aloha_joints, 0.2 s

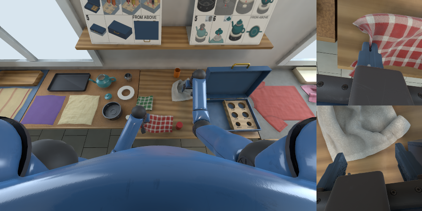R joints 3 21 83 1 -92 -3, 608 -240 109, 21 0 -98, 0 -100 0, 90. L joints -24 -11 117 -2 -99 23, 363 101 73, 12 -1 -99, 0 -100 1, 2. Torso joints 745. Base. Head 0 63. Camera 94 0 851, 45 0 -89, 0 -100 0
[-0.416, -0.200, 2.041, -0.043, -1.730, 0.402, 0.03, 0.051, 0.369, 1.455, 0.014, -1.613, -0.052, 0.95, 0.745, 0.000, 0.000, 0.000, 0.002, 1.099]

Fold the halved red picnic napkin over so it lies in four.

[-0.440, -0.192, 2.045, -0.051, -1.741, 0.424, 0.01, 0.052, 0.370, 1.455, 0.014, -1.613, -0.052, 0.95, 0.745, 0.000, 0.000, 0.000, 0.002, 1.098]
